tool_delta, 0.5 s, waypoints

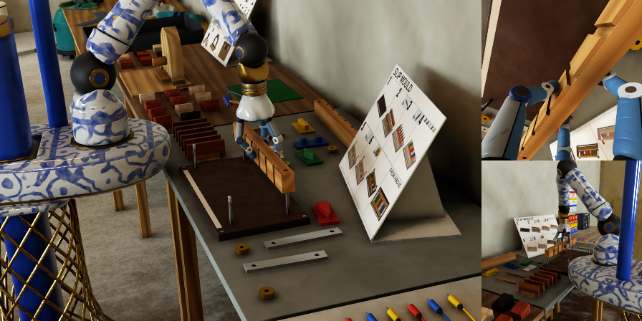R -3 671 1729, 0 100 0, 96 0 28, 58, tips 0 -12 147, 40 29 147, -39 29 147. Base. Camera 1638, -2 37 93, 100 7 0

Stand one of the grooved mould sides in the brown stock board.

R500500512500500500485t500513494i499493500m501492500 B500500500
